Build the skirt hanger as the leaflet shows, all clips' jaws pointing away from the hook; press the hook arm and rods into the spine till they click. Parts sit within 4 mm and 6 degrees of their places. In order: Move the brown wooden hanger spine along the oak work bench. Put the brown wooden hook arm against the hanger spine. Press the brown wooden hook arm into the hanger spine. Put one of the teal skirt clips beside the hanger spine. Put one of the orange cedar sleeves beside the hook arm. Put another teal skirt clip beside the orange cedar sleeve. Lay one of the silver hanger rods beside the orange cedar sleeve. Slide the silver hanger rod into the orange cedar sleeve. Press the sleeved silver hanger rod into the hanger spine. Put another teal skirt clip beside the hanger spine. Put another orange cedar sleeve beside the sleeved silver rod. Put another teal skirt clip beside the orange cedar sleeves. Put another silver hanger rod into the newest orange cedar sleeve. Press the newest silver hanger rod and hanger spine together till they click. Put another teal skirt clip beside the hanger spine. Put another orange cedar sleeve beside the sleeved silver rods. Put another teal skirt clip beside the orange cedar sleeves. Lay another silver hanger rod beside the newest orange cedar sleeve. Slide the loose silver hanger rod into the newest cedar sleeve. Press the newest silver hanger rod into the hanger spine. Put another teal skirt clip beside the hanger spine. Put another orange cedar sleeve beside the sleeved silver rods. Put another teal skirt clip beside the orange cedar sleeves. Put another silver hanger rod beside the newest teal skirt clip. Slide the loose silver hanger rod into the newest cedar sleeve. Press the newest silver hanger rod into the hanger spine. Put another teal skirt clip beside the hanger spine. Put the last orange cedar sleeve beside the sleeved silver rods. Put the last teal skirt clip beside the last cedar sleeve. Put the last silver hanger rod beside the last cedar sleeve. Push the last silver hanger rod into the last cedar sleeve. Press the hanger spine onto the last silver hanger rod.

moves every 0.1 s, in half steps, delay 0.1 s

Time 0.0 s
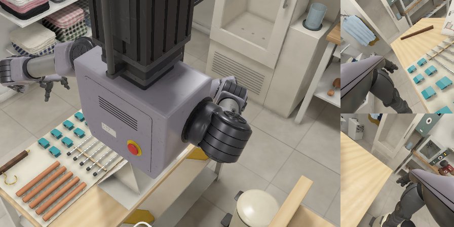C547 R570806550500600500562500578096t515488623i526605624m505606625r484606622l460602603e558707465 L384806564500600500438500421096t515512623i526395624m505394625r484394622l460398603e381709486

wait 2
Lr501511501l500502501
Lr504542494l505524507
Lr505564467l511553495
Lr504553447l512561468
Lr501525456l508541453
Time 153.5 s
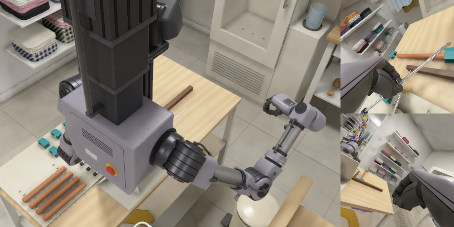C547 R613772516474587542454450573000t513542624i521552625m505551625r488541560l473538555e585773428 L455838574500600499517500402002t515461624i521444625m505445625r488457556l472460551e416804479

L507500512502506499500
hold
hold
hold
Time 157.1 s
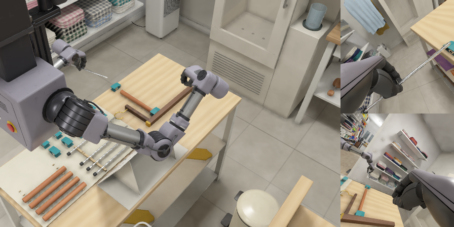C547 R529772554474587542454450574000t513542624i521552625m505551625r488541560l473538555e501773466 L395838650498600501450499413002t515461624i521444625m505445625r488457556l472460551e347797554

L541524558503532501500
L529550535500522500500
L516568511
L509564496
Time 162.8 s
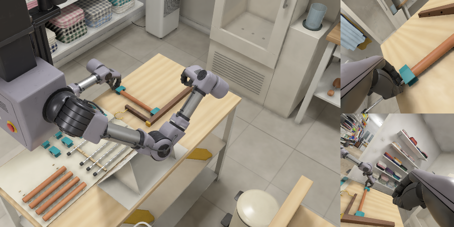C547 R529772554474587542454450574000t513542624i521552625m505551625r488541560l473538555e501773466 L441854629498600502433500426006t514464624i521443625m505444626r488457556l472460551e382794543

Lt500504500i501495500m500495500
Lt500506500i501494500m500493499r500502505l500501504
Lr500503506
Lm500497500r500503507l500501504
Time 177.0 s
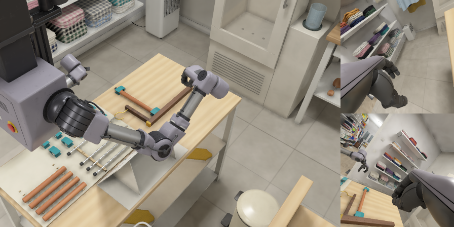C547 R531772553473586543455450573000t515541623i521551625m505549624r488541560l473539555e505774464 L396838625498600503511503401058t514489625i524417625m505416626r489460566l473463559e362804528

B506455500
B507447499
B508442499
B509439500
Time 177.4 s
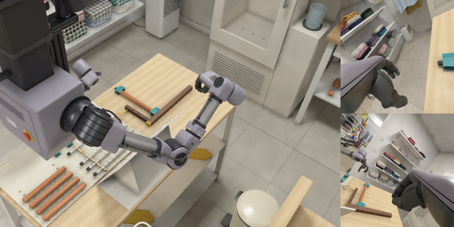C547 R547772544474586543455450574000t515541624i521552625m505549625r488541560l473539555e519773455 L412838616499600503511503401058t514489625i524417625m505416626r489460566l473463559e376804520

B509437500
Rt500503499i500497499 B509438500
B508441499
B507449499
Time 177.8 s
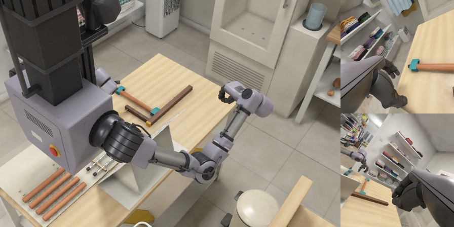C547 R571772529474586543455450574000t515541624i521552625m505549625r488541560l473539555e543773441 L437838602499600503511503401058t514489625i524417625m505416626r489460566l473463559e400804506

Rt501503499 B506456500
B505466500
B503477500
Rt500502499 B501490500
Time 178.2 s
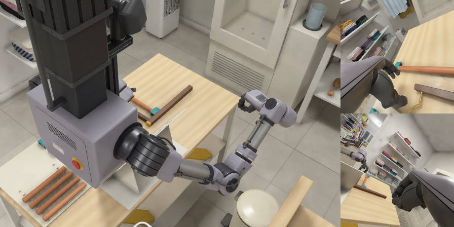C547 R589772519474586543455450574000t515541623i521552625m505549625r488541560l473539555e560773431 L454838592499600503511503401058t514489625i524417625m505416626r489460566l473463559e417804496

hold
hold
hold
hold
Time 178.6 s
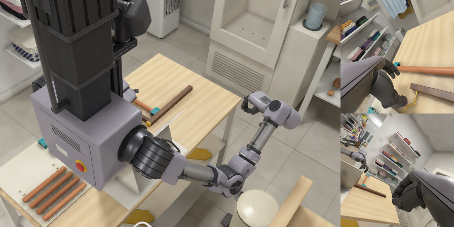C547 R590772518474586543455450574000t515541623i521551625m505549625r488541560l473539555e562773430 L456838591498600503511503401058t514489625i524417625m505416626r489460566l473463559e419804495

Rt500503500
hold
hold
hold
hold
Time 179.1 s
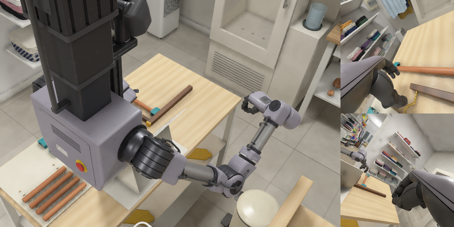C547 R590772518474586543455450574000t515541624i521551625m505549625r488541560l473539555e562773430 L456838591498600503511503401058t514489625i524417625m505416626r489460566l473463559e419804495

L472500497500484500500
L445500494502470499500
L436500494503466501500
L438500495501464502500
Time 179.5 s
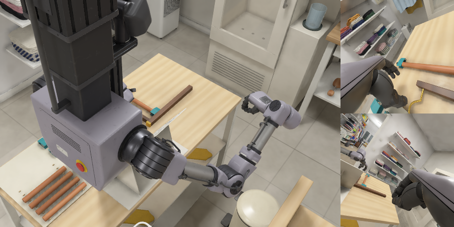C547 R590772518474586543455450574000t515541624i521551625m505549625r488541560l473539555e563773430 L448838590498600503525504403058t514489625i524417625m505416626r489460566l473463559e416804494

L440500494500464500500
L436500494502464499500
L436500494501466502500
L437498495501464502500
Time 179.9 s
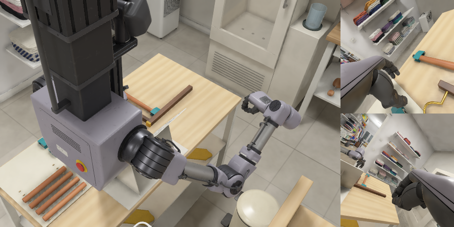C547 R590772518474586543455450574000t515541624i521551625m505549625r488541560l473539555e563773430 L432838588497600504553505415058t514489625i524417625m505416626r489460566l473463559e407804495

L438500495500464500500
L438502493500466500500
L442512493501468502500
Rt500502499 L450522496501472502500
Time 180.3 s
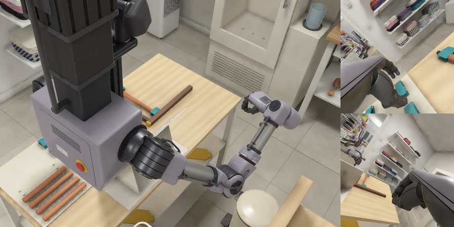C547 R590772518474586543455450574000t515541624i521551625m505549625r488541560l473539555e563773430 L420838586497600504572505430058t514489625i524417625m505416626r489460566l473463559e400803497

L471518498500484500500
L489504500500494500500
hold
hold
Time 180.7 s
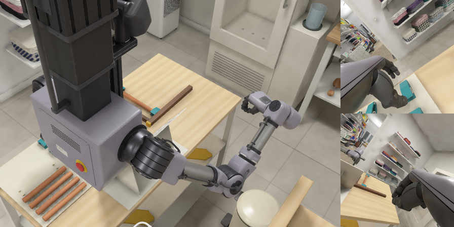C547 R590772518474586543455450574000t515541624i521551625m505549625r488541560l473539555e563773430 L415841586496600503579505439058t514489625i524417625m505416626r489460566l473463559e396802498

hold
hold
L500522500
L500544500498502501500
L500550500
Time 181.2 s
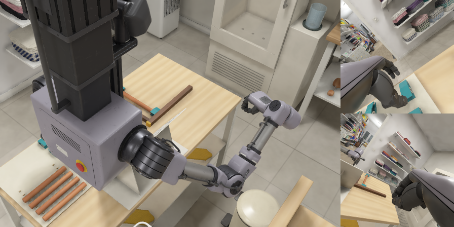C547 R590772518474586543455450574000t515541624i521551625m505549625r488541560l473539555e563773430 L415843586496600503579505438058t514489625i524417625m505416626r489460566l473463559e397802497

L500540500
L498524501
hold
L500500500
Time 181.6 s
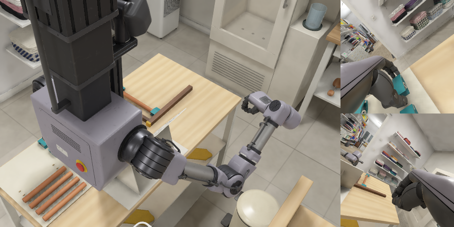C547 R590772518474586543455450574000t515541624i521551625m505549625r488541560l473539555e563773430 L415851586496600502578505438058t514489625i524417625m505416626r489460566l473463559e398803496

Rt501503499
Lt501497500i500502500m500502500
Lt501493500i500505500m500505500
Lm500505500
Rt500502499 Li500505500m500506500
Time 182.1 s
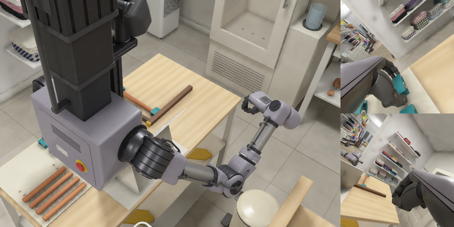C547 R590772518474586543455450574000t515541624i521551625m505549625r488541560l473539555e563773430 L415851586496600503578505438051t515485625i523420625m505419626r489460566l473463559e398803496

Lt500501500i500501500m500506500
Lt500497499i500501500m500502499
Lt500492499i500503500m500502499r500500498l500500498
Lt500491499r500500497
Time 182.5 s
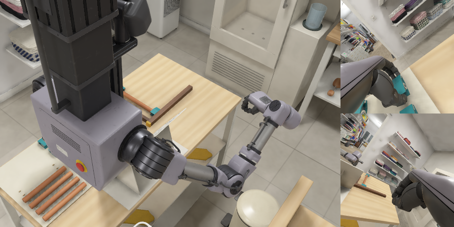C547 R590772518474586543455450574000t515541623i521551625m505549625r488541560l473539555e563773430 L415851586496600503578505438048t515484624i523421625m505422625r489460566l473463559e398803496

Rt500503499 L500496500i500504499m500503499l500500497
L502468499i500505499m500505499r500500497
Rt500503500 L506440499500502500500r500500497l500500498
L524436505501512502500l500500498
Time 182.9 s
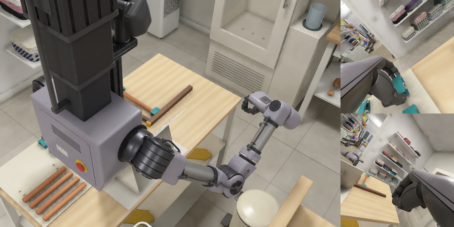C547 R590772518474586543455450574000t515541623i521551625m505549625r488541560l473539555e563773430 L415844586496600503578505437046t515483624i523422625m505422625r489460562l473463556e397803497

L545450508501522502500i500504500m500504499r500500497l500500498
L561472510500530500500
L567492512500534500500t501493499r500499498l500499498
L567500512500534500500
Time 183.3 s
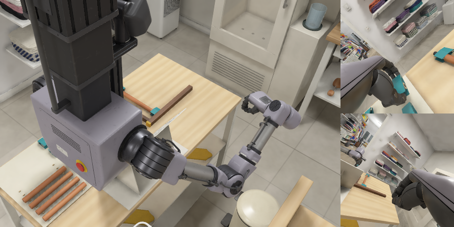C547 R590772518474586543455450574000t515541624i521551625m505549625r488541560l473539555e563773430 L426838588496600504565506425046t515483624i523422625m505422625r489460559l473463554e402803497

L569500513500536500500
L569500513499536498500r500499499l500499499
L569500513499536498500
L567500514502536499500
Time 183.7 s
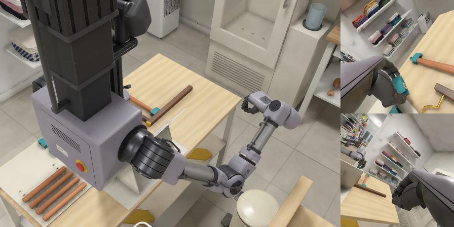C547 R590772518474586543455450574000t515541624i521551625m505549625r488541560l473539555e563773430 L441838591497600504543505410046t515483624i523422625m505422625r488459558l473461553e412804496

L567502514502536499500
L567500514499534498500
L562500512499532498500
L541498508502522499500
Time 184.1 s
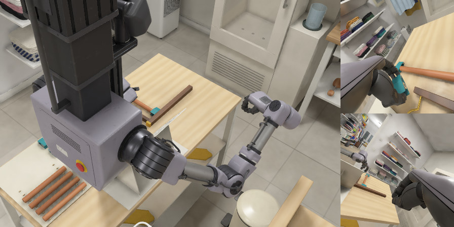C547 R590772518474586543455450574000t515541624i521551625m505549625r488541560l473539555e563773430 L456838594498600505517505402046t515483624i523422625m505422625r488458557l472461552e420803497

hold
hold
Rt500502499
hold
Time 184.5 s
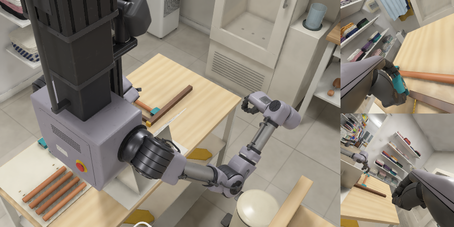C547 R590772518474586543455450574000t515541624i521551625m505549625r488541560l473539555e563773430 L459838595499600506511506401046t515483624i523422625m505422625r488458557l472461552e422803497

hold
L527500506499514498500
L555500511499528498500
L567500514502532499500
L567500512502534499500
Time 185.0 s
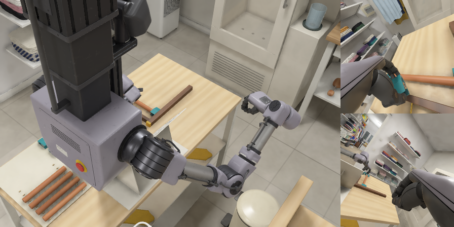C547 R590772518474586543455450574000t515541624i521551625m505549625r488541560l473539555e563773430 L467838596500600506497506400046t515483624i523422625m505422625r488458557l472461552e427802499

L562500512499534498500
L563500514501534497500
Rt501503499 L566500515501534497500
L567500512501534497500
